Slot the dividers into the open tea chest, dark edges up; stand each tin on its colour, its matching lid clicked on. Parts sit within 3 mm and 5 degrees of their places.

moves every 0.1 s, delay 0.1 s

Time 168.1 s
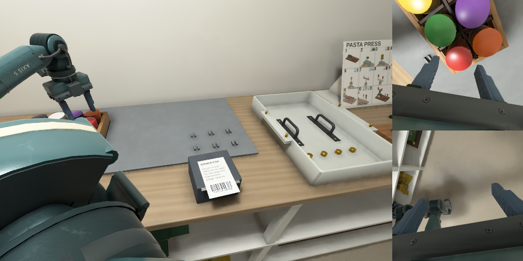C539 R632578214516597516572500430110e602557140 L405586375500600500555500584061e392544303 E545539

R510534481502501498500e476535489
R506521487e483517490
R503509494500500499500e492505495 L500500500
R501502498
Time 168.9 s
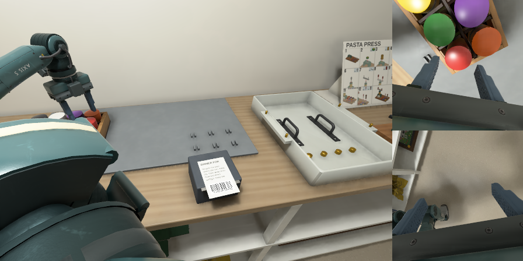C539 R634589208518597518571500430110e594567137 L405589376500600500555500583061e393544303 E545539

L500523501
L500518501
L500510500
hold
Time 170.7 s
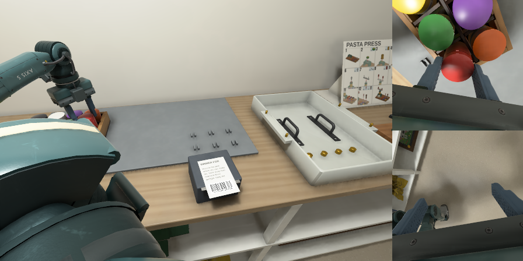C539 R634588208518597518571500430110e595571139 L405590376500600500556500583051e392543302 E545539

R482498529505497498500e507498506 L503465500500501500500
R476497540507496497500e512490508 L510461499500503500500e502486505
R472496547508495496500e516483508 L523466498500506500500e502479505
R471496548508494496500e520477511 L539477497500509500500e503478506
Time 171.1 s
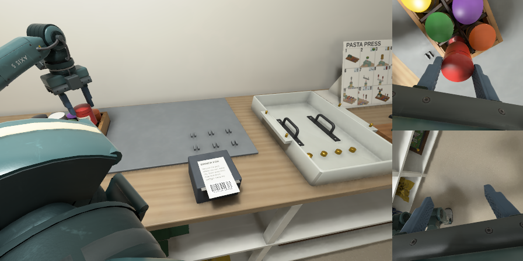C539 R626587222521594526575502433080e599567142 L408577376500600500558500582051e393538304 E545539

R471496547508494496500e521482516 L550488497500512500500e505484509
R472496545508495496500 L552496497500512500500
R473496545508495497500 L552499496500511499500
R472495547508494497500 L553500496500511499500
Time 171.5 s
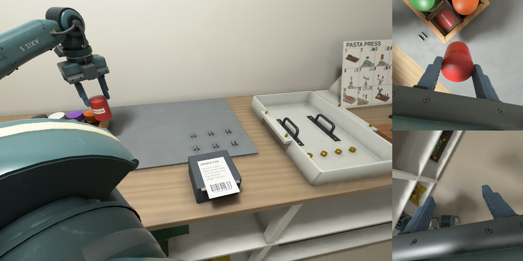C539 R615586240524589538579504439080e608566153 L427572374499600500570500571051e396535309 E545539

R470495549509494496500 L556499496500513499500
R469495549509494496500 L558500496500514500500
R469495549509494496500 L558500496500513500500
R470495549508494496500e500522559 L558500496499513500500
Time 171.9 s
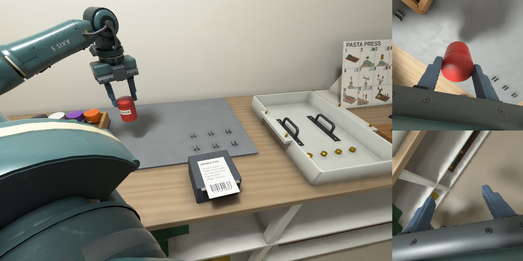C539 R602584261525583550585507447080e612578176 L451572373500600500582500557051e403537320 E545539

R470495549508495496500e496519557 L557499496499513500500
R469495549509495496500e497508551 L557500496500514499500
R469495548509494496500e498498546 L557500496500514499500
R469495548508494496500e495500545 L558500496500513500500
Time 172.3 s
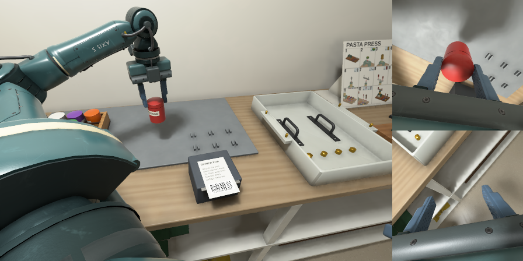C539 R590582281526575561589507454080e611582198 L475572371500600500592500540051e417541333 E545539

R470495549508494496500e489503545 L558499496500513500500e543504527
R470495549509494496500e485504543 L558500496501513500500
R469495548509494496500e484503540 L557499496501513499500
R469495548509494496500e482502538 L557500496500513499500e548499518
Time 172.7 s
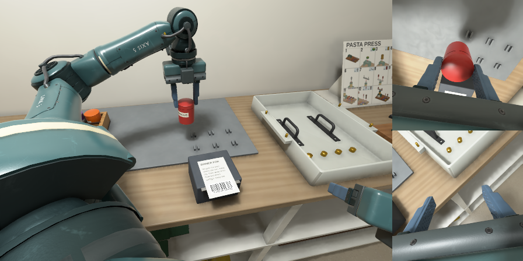C539 R575579304524564573593506464080e605583217 L502572369500600500598500520051e436542344 E545539

R469495549508494496500e486493536 L557500496500514500500e548493514
R470495549508495496500e490484535 L558499495500514500500e549487511
R470495548509495496500e493477534 L558499495500513499500e550489508
R469495548509494497500e493473533 L558500496500513499500e552491504
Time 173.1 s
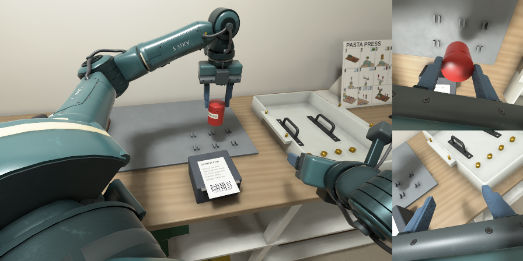C539 R564578322523555580595504471080e600578232 L523572367500600500600500503051e456539349 E545539

R470495548508494497500e494463533 L556500496500513500500e550488500
R470494548508494496500e493452535 L547499497500511500500e543488498
R471495546508494496500e488450534 L534499498501508499500
R476496538507495497500e487456527 L518500499
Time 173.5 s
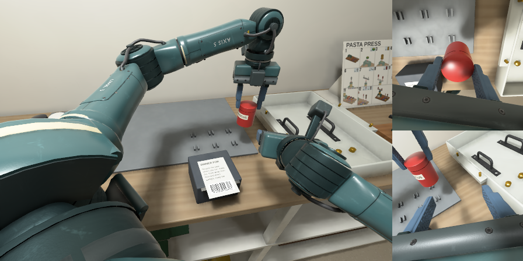C539 R549575344518542589598500480080e596560247 L545572366500600500599500485051e475535349 E545539

R483497528505497499500e487469519
R492498515e492483510
hold
hold
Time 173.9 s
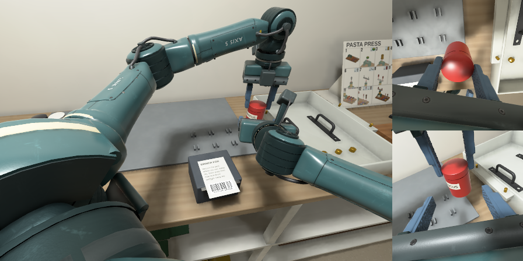C539 R544574352516537591598500483080e592551252 L547572366500600500599500484051e476535348 E545539

hold
R502505508500499500490
R504509517500500499500e494497505
R506512523500500499500
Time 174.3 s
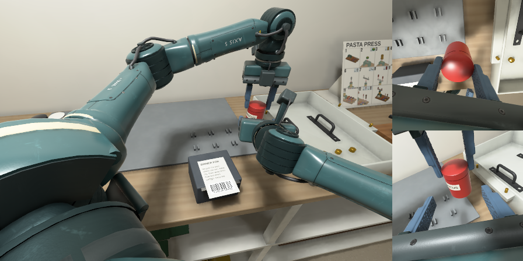C539 R545576354515538591599500483070e591551253 L547572366500600500599500484051e476535348 E545539

R506512525
R506513526
R505511525
R503508520
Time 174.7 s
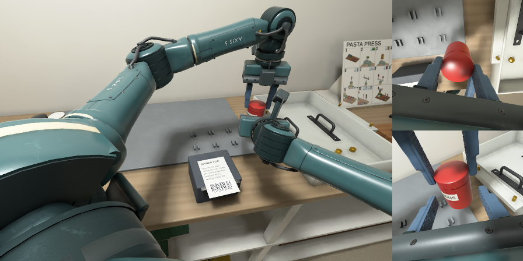C539 R548581366516538591599499483070e585552257 L547572366500600500599500484051e476534348 E545539

R502506514 L500500500
R502503507
hold
hold
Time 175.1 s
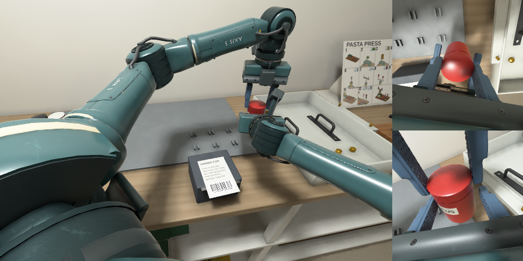C539 R548582369516538591599499483070e583553258 L547572366500600500599500484051e476534348 E545539

R500500500500500500470
R500500500
hold
hold
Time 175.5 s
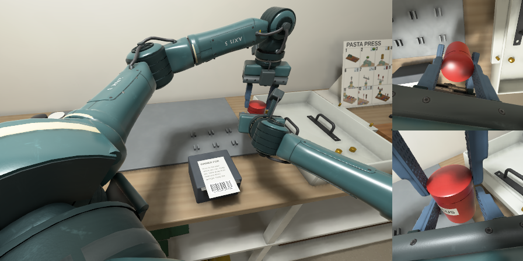C539 R548583369516538591599499483052e583553258 L547572366500600500599500484051e476534348 E545539

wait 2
R500500500500500500490
L500498500
L500495500
L500494500
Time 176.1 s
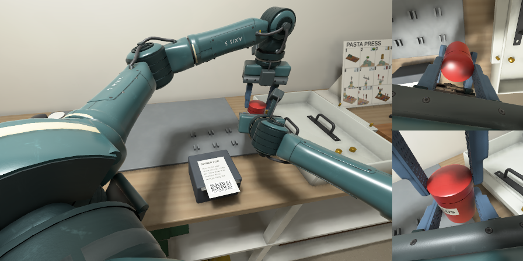C539 R548582369516537591599499483051e583553258 L547572366500600500599500484051e476534348 E545539

L500493500
hold
hold
hold
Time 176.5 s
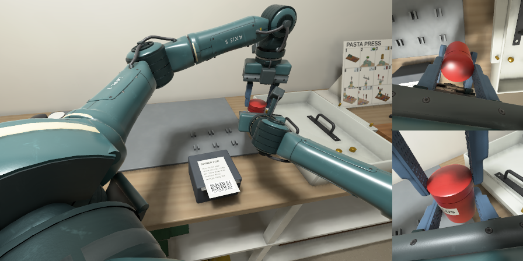C539 R548581369516537592599499483051e583552258 L547571366500600500599500484051e476534348 E545539

L500500500
R501504499499500500524 L500503500
L500504500
R500501500
hold
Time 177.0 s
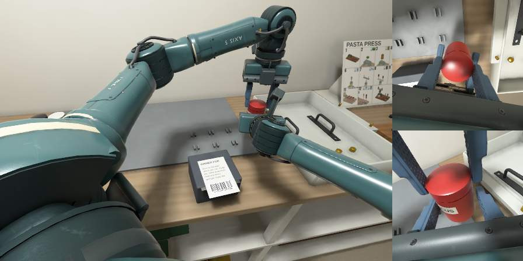C539 R548582369516538591599499483074e583553258 L547572366500600500599500484051e476534348 E545539

hold
hold
R500499498
R498495489
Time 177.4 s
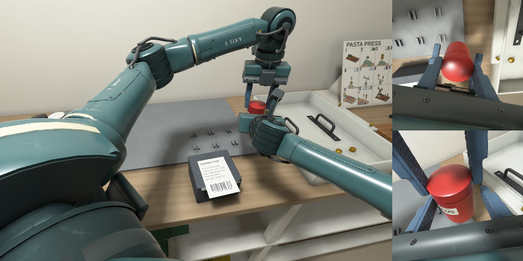C539 R548582369516538591599499484075e583553258 L547572366500600500599500484051e476534348 E545539

R496490477
R494485466
R493483459 L498499500
R492482456 L487498501500495500500
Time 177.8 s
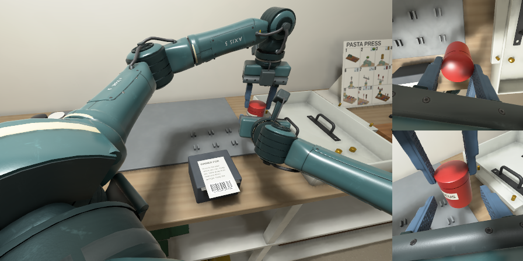C539 R545576354515538591599499484075e591550254 L546572366500600500599500485051e476535348 E545539

R492482455 L474496502500489500500
R492482455 L459496503499487500500
R492483457 L448497503499488500500
R493485464 L442499504500490500500
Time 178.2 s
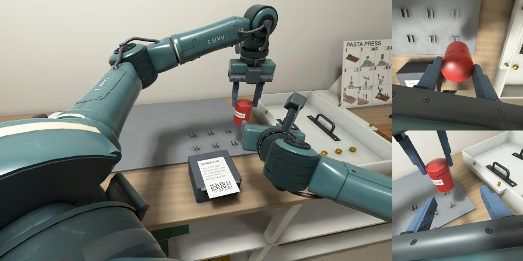C539 R543570338515538591599499484075e598546248 L531571367500600500600500500051e461536349 E545539

R495488472 L442499504500491501500
R498494484 L443500504500490501500
L444500504499488501500
L443500504499486500500
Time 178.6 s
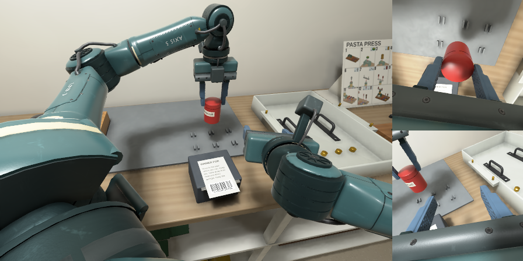C539 R542566330516538591599499483075e600544246 L508570369500600500599500515051e439537345 E545539

R499500501500500499500 L442500504500486500500
L443500504500487500500
R500500500 L443499504500487500500
L443500504500487501500
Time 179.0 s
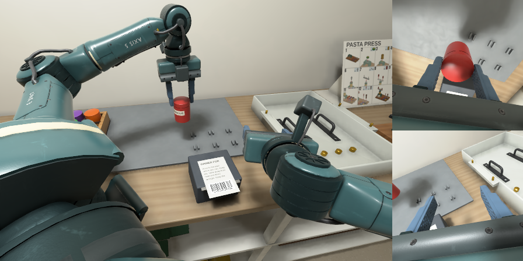C539 R541566331516538591599499483075e600544247 L484570370501600500594499534051e420539336 E545539

L443500504500487501500
L443500504500487500500
L443500504500487500500
L443500504500486500500
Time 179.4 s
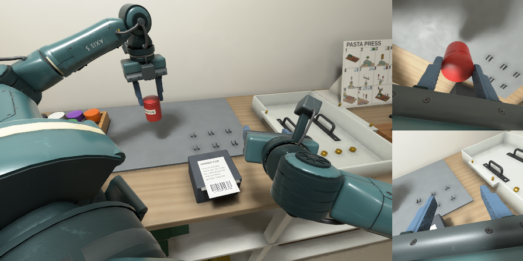C539 R542566331516538591599499483075e600544247 L457571372501600500585499553051e406539324 E545539

Re500500499 L443500504500486501500e479504474
L443500504500487500500
Re501500500 L444500504500487500500e483498475
L443500504500488500500e485487474
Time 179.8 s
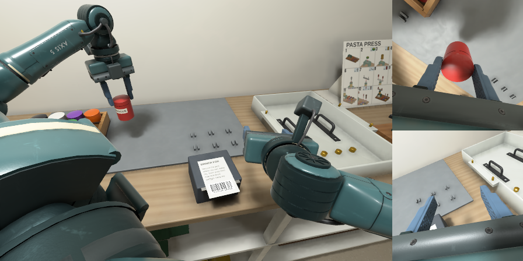C539 R542567331516538591599499483075e600544247 L436571373501600500574499567051e398540313 E545539

L443500504500489501500e487480475
L443502504500488501500e490480478
L447505504500488500500e493486483
L458510503500489500500
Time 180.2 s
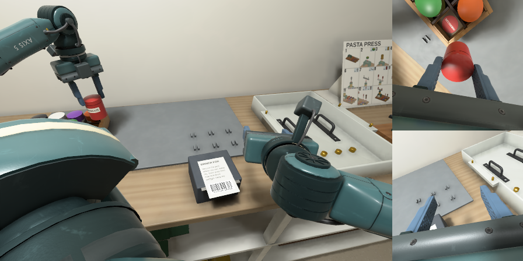C539 R542567331516538591599499483075e600544247 L413572375501600500562500579051e394533304 E545539

L471513502500492500500
L486510501500495501500
hold
hold
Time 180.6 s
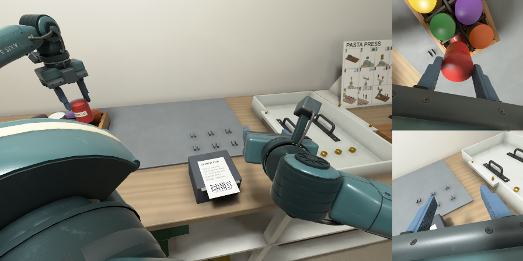C539 R542567331516538591599499483075e600544247 L405576375500600500555500583051e393533302 E545539

hold
L501512500
L501523501499500500500
L500524501
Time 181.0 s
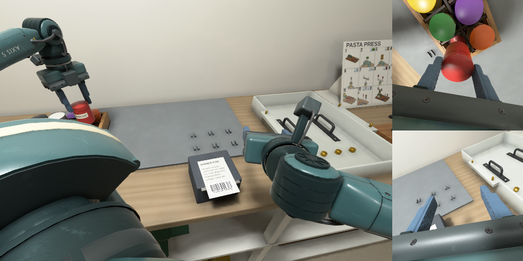C539 R542567331516538591599499483075e600544247 L405581375500600499555501583051e393533302 E545539

L501519501
L501520500
L500525500
L500525500
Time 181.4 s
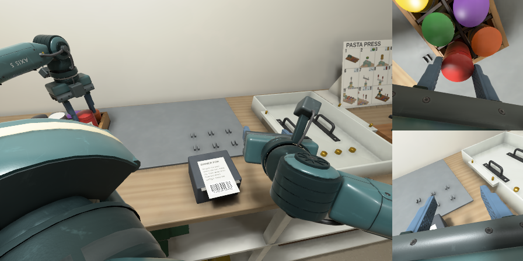C539 R542567331516538591599499483075e600544247 L405591376500600499555501583051e393533302 E545539

L500520500e500504501
L500511500e500506502
Le500503501
hold
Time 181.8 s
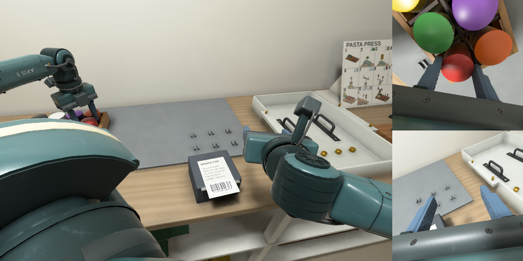C539 R541567331516538591599499483075e600544247 L405595376500600499555501583051e393535302 E545539

hold
L500502500500500500510
hold
hold
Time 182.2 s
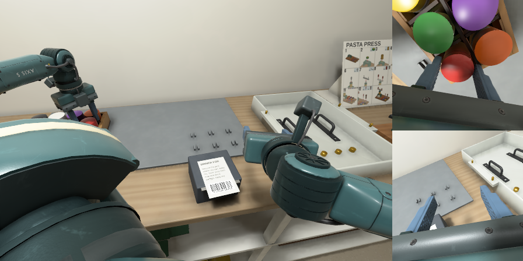C539 R542567331516538591599499483075e600544247 L405595376500600499555501583061e393535302 E545539

hold
L500497500
L499485500
R500500500500500500535 L499471499
L497460493
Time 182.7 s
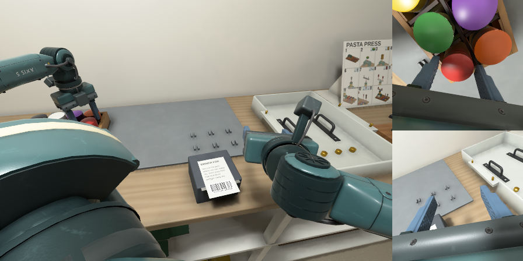C539 R542567331516538591599499483081e600544247 L405589375500600499555501583061e393534302 E545539

L495455487500501500540e496497489
L493462482502506502540
L492473480505512504540
L489481476506516506540
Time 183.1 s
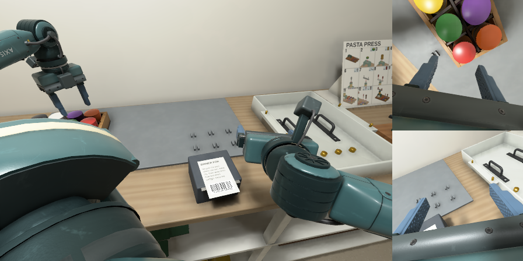C539 R542567331516538591599499483110e600544247 L403575370498600501560500580074e390532295 E545539

L488484472507517506500
L487487469507517506500
L486489467506517506500
L487492469505515505500e497506460
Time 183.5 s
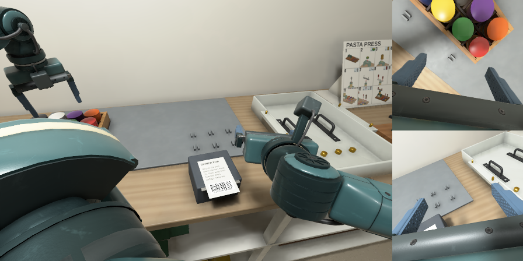C539 R542567331516538591599499483110e600544247 L398569358491599512577499563110e387531277 E545539

L490494475505513504500e499508467
L494497486e500505481
L498499495501503501500e500501493
hold
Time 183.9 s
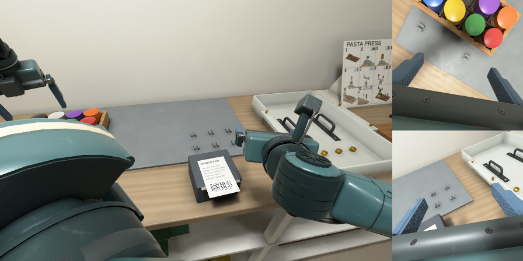C539 R542566331516538591599499483110e600544247 L394566350489597520586500551110e387533268 E545539

hold
hold
hold
hold
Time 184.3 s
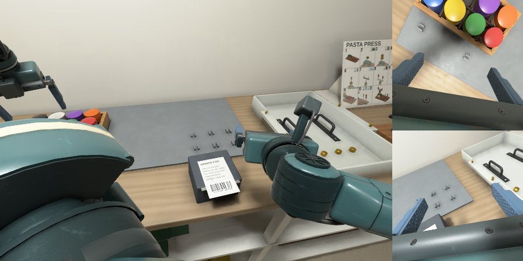C539 R542567331516538591599499483110e600544247 L395567350489597519586500551110e387533268 E545539

hold
hold
hold
hold
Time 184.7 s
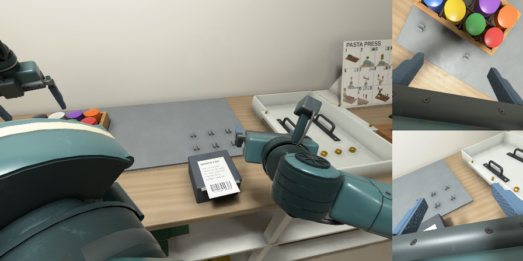C539 R542567331516538591599499483110e600544247 L394567350489597519586500551110e387533268 E545539

hold
hold
hold
hold
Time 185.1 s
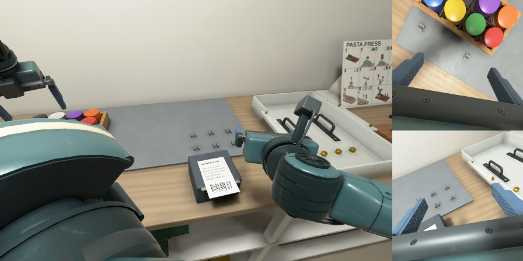C539 R542567331516538591599499483110e600544247 L394567350489597519586500551110e387533268 E545539

done
